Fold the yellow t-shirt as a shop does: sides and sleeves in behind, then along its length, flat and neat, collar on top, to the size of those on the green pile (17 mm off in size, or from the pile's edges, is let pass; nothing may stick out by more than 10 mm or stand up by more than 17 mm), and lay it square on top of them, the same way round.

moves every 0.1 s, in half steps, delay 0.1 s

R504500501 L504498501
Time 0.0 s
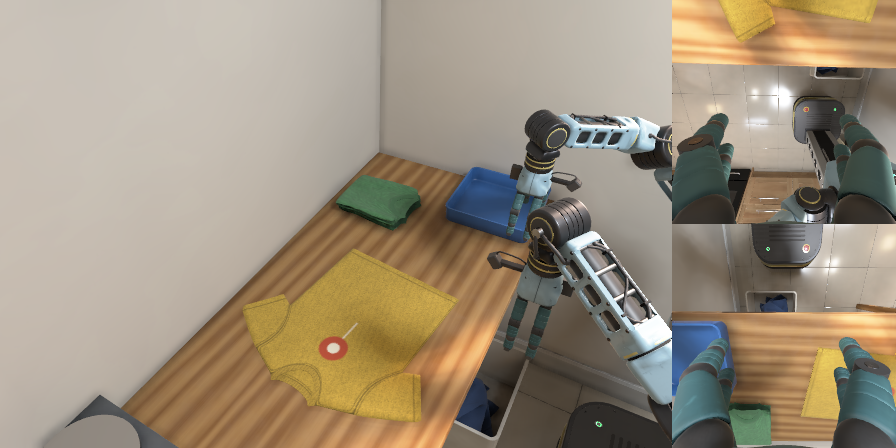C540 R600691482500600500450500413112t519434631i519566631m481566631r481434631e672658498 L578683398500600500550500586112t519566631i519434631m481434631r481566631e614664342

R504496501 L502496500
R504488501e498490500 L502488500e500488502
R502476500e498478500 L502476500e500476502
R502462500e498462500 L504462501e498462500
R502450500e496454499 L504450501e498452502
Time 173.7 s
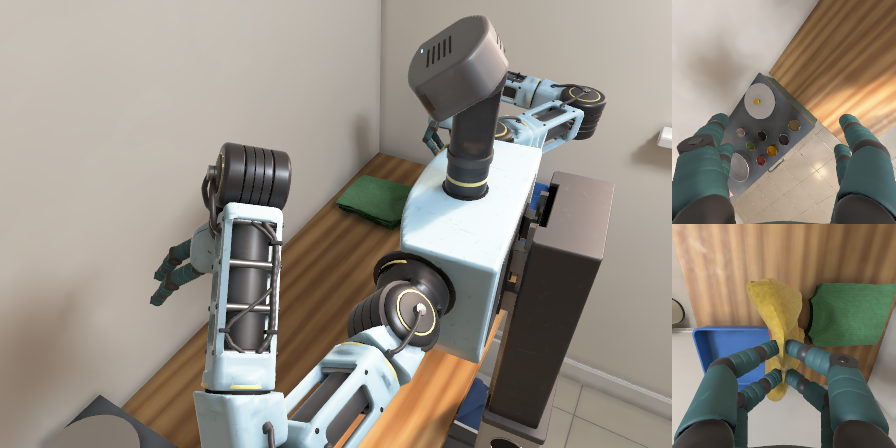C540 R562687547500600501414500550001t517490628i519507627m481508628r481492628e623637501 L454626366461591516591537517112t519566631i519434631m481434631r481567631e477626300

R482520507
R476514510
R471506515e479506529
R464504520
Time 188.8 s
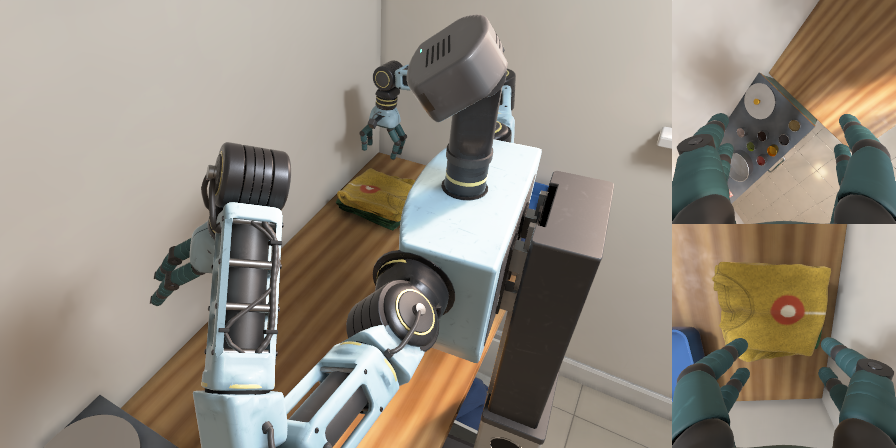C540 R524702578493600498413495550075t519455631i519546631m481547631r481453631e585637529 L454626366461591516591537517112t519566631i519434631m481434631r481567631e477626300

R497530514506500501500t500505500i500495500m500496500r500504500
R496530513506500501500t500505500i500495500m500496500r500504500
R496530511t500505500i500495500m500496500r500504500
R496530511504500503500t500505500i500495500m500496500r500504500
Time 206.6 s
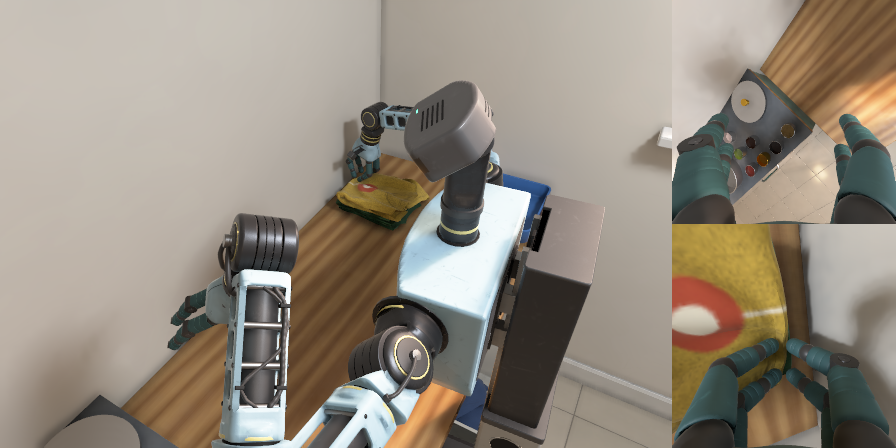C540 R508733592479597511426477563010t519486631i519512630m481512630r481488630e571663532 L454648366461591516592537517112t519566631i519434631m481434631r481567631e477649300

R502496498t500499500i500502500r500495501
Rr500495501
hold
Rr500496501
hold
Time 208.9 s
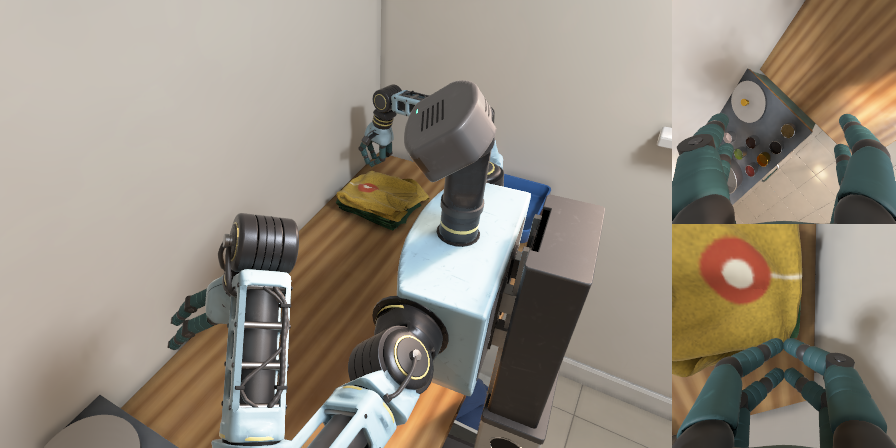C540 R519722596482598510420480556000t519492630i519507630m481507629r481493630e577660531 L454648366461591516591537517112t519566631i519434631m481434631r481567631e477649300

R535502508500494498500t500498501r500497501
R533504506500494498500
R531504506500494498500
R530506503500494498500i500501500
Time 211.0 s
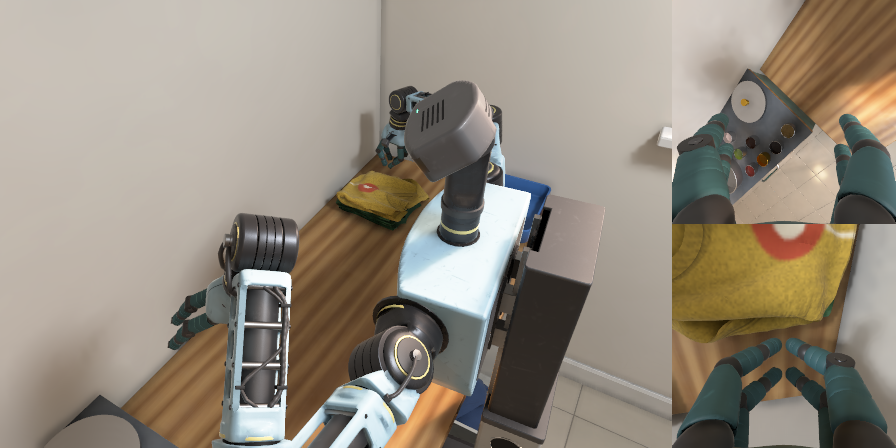C540 R532725599486599509415483550003t519490631i519510631m481509631r481490631e582660530 L454648366461591516591537517112t519566631i519434631m481434631r481567631e477649300

R496510489497498495500
R496512487497498495500
R496514487497500495500
R498516487497500495500
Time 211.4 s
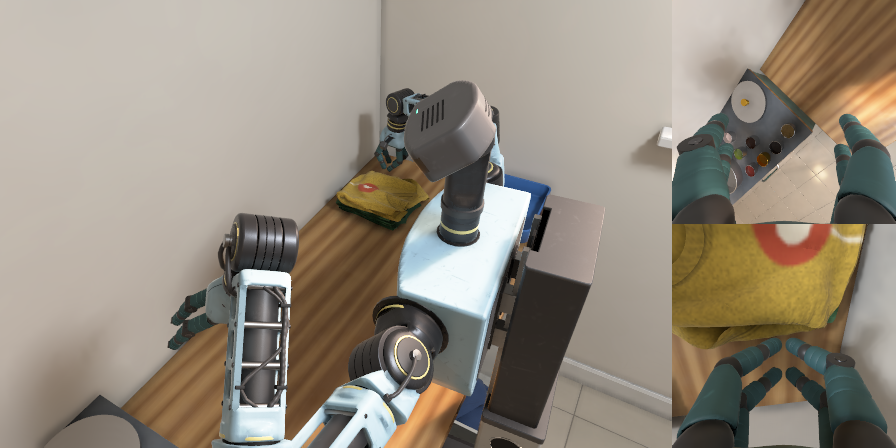C540 R531727597488599507414486549003t519490631i519510631m481509631r481490631e580661530 L454648366461591516592537517112t519566631i519434631m481434631r481567631e477649300

R498518489497500495500
R498518489497500495500
R498518489497500495500
R498516489
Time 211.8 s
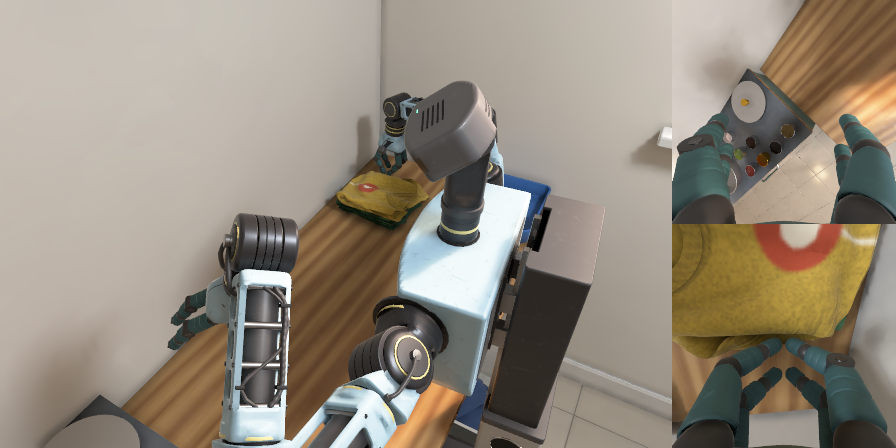C540 R531731595491599505414490549003t519490631i519510631m481509631r481490631e579661531 L454648366461591516591537517112t519566631i519434631m481434631r481567631e477649300

R497514491
R497512491
R497508491
R497504491
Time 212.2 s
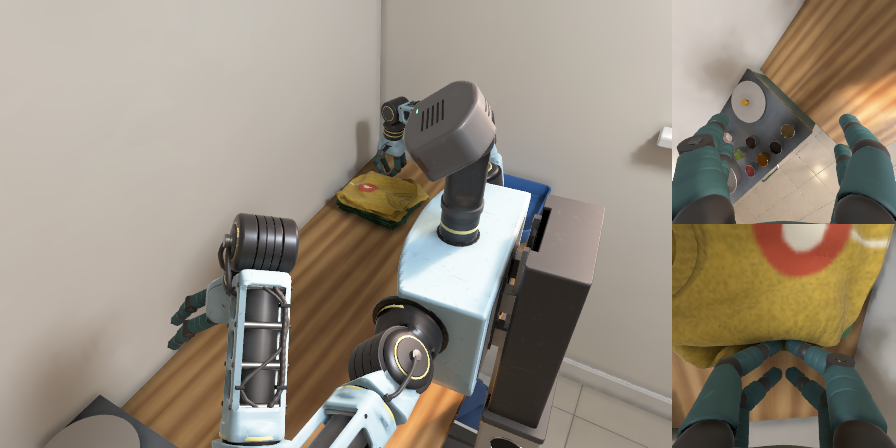C540 R530733594492600504414491549003t519490631i519510631m481509631r481490631e578662531 L454648366461591516591537517112t519566631i519434631m481434631r481567631e477649300

R497502491
hold
hold
hold
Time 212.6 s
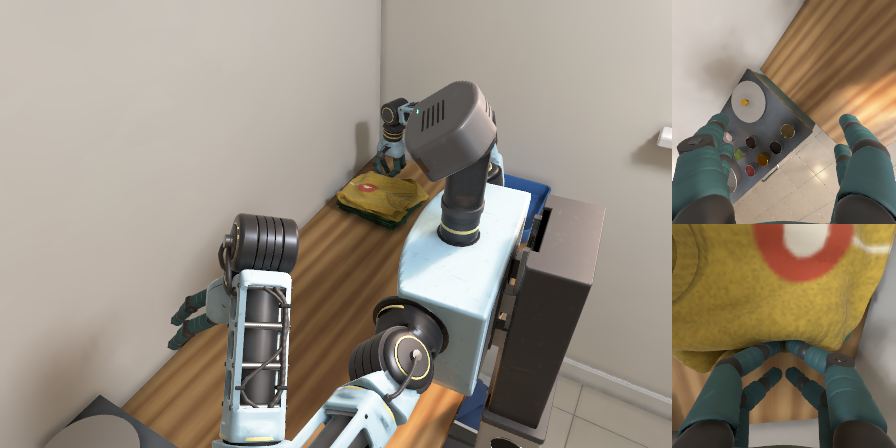C540 R530734593492600504414491549003t519491631i519509631m481509631r481490631e578662531 L454648366461591516591537517112t519566631i519434631m481434631r481567631e477649300

hold
Rt500498501
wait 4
Rt501498501
hold
Rt501497501
R500500498
hold
R498500500t500497502
hold
R496500501
R493500503
R491502503
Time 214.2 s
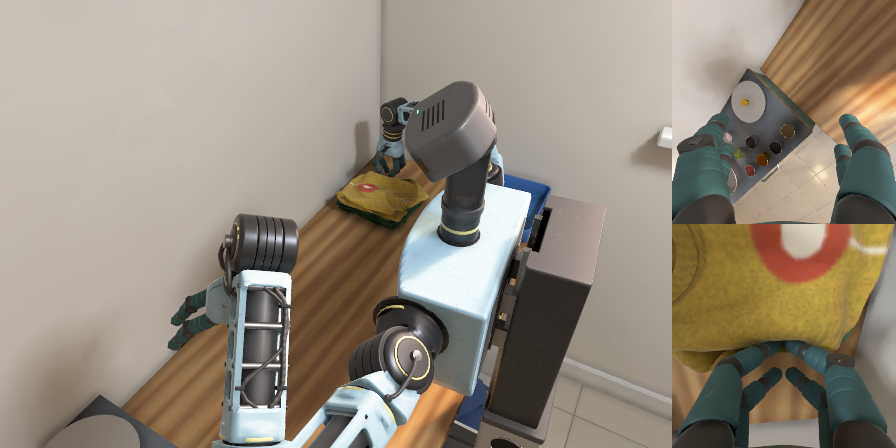C540 R530733593492600504414491549004t519490632i519509631m481509631r481490631e578662531 L454648366461591516591537517112t519566631i519434631m481434631r481567631e477649300

R489502504t500499500
R487502504t500501499
R487502506
R489500504t500502499
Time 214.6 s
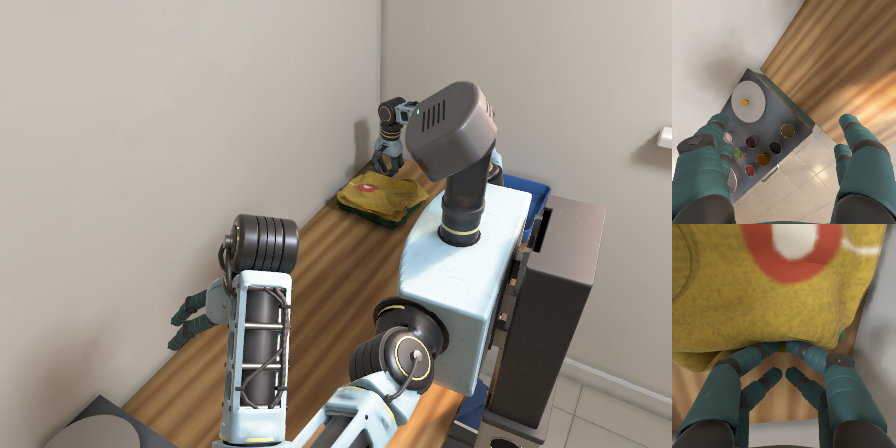C540 R528733594492600504413491549005t519488632i519509631m481509631r481490631e576663531 L454648366461591516591537517112t519566631i519434631m481434631r481567631e477649300

Rt500502499
R496500501t500502500
Rt500503500
hold
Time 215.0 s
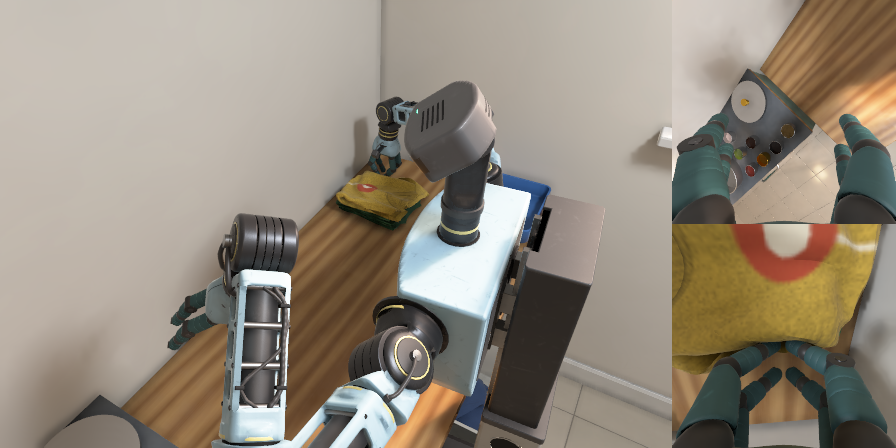C540 R527733595492600504413491549004t519489631i519509631m481509631r481490631e574663531 L454648366461591516592537517112t519566631i519434631m481434631r481567631e477649300

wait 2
Rt500501499
hold
R498500500
R498500500
R496500501
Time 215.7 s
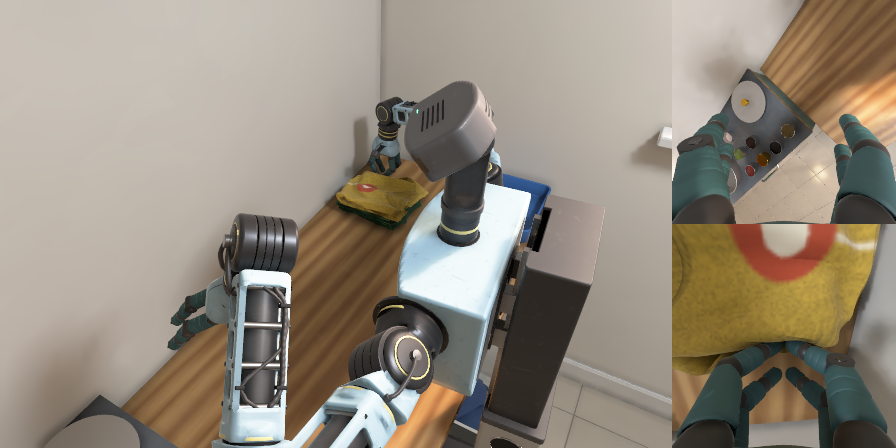C540 R526733595492600504413491549002t519491631i519509631m481509631r481490631e574663531 L454648366461591516592537517112t519566631i519434631m481434631r481567631e477649300

R496500501
R493500503
R491500503
R489500504
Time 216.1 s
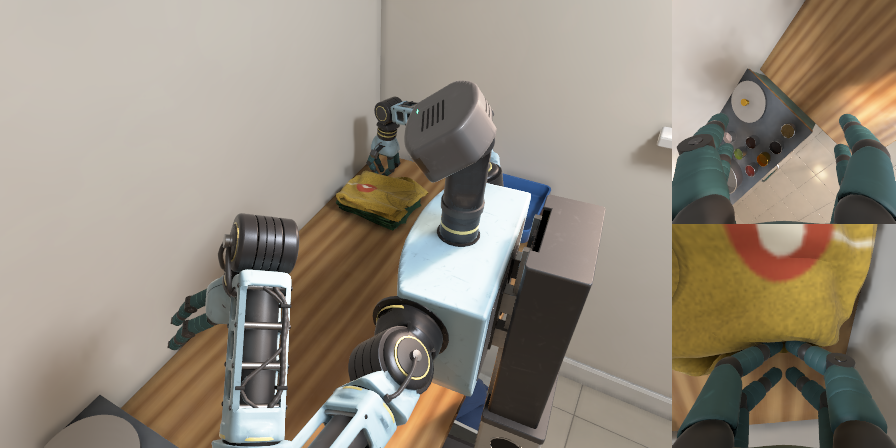C540 R525734595492600504413491549002t519491631i519509631m481509631r481490631e573663532 L454648366461591516591537517112t519566631i519434631m481434631r481567631e477649300

R491500504t501500500
R493502503
R494500501
R496500501
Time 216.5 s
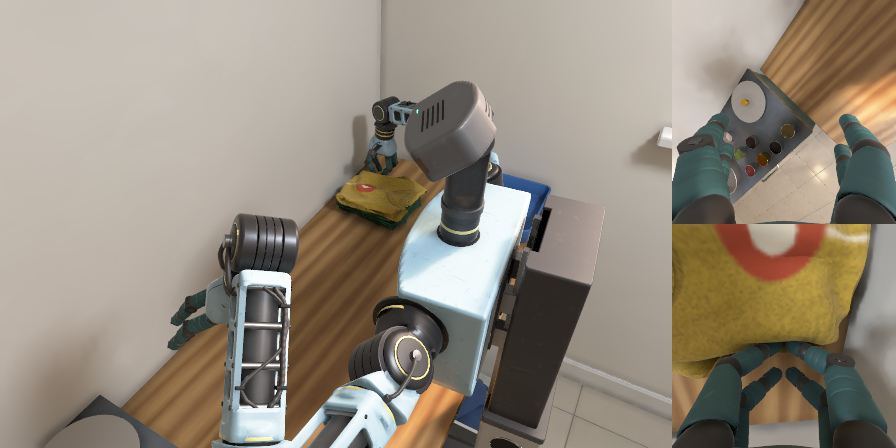C540 R524734596492600504413491549003t519491631i519509631m481509631r481490631e570664532 L454648366461591516591537517112t519566631i519434631m481434631r481567631e477649300

hold
Rt499500500
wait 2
R502498500
R502496500
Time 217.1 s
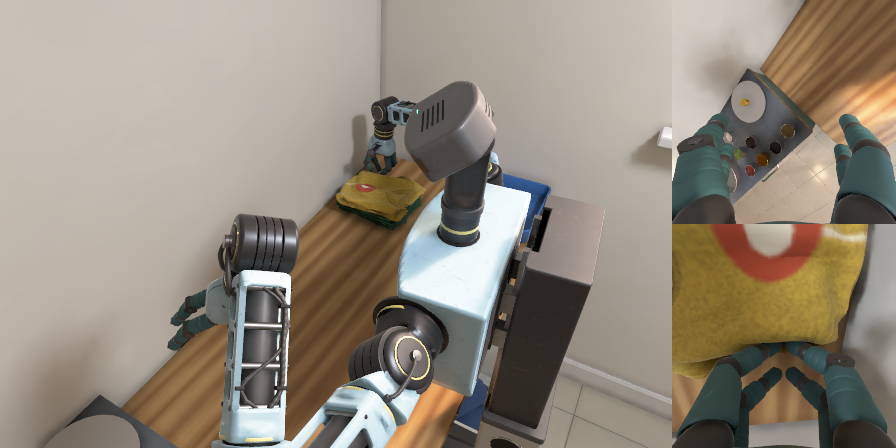C540 R523734596492600504413491549003t519490631i519509631m481509631r481490631e569664532 L454648366461591516592537517112t519566631i519434631m481434631r481567631e477649300

R504494503t500500501
R506492503
R507488505502500498500
R509486506502498498500
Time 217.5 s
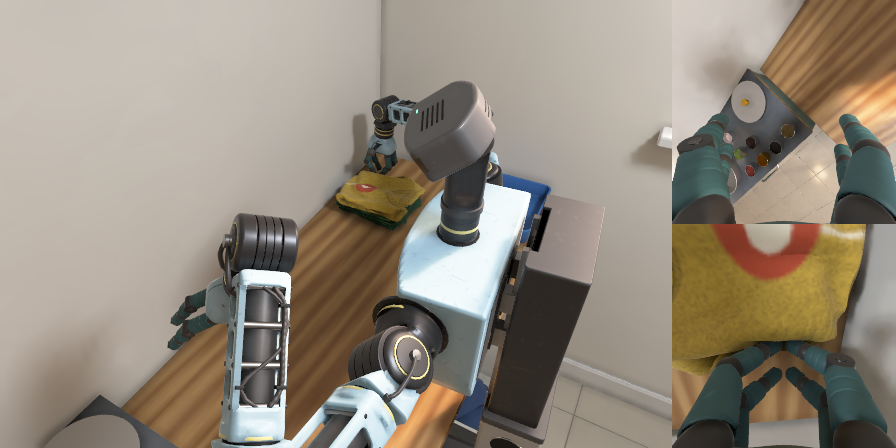C540 R524733597492600504413491549003t518490632i519509631m481509631r481490631e570664532 L454648366461591516592537517112t519566631i519434631m481434631r481567631e477649300

R511482508t500500499
R514480511500496500500
R514478511500496500500
R513476506500494500500
